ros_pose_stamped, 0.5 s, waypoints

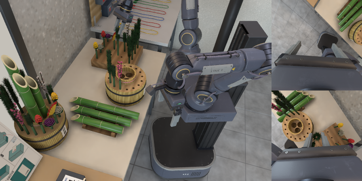R 482 -253 342, 34 27 -90, 64 -77 1, 30. L 296 403 433, 3 1 -100, 26 -97 0, 110. Base. Camera 465 936 1142, -6 -67 -74, -100 5 3
right_pose: {position: {x: 0.4818, y: -0.2535, z: 0.3422}, orientation: {x: -0.916, y: -0.333, z: -0.213, w: 0.072}}
right_gripper: {position: 0.0298}
left_pose: {position: {x: 0.2959, y: 0.4031, z: 0.4326}, orientation: {x: -0.991, y: -0.130, z: -0.016, w: 0.003}}
left_gripper: {position: 0.1100}
base: {forward: 0.0000, left: 0.0000, turn_left: 0.000}

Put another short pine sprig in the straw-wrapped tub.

right_pose: {position: {x: 0.4179, y: -0.0669, z: 0.3922}, orientation: {x: -0.967, y: -0.116, z: -0.225, w: 0.027}}
right_gripper: {position: 0.0260}
left_pose: {position: {x: 0.2955, y: 0.4033, z: 0.4327}, orientation: {x: -0.991, y: -0.130, z: -0.016, w: 0.002}}
base: {forward: 0.0001, left: 0.0000, turn_left: 0.000}
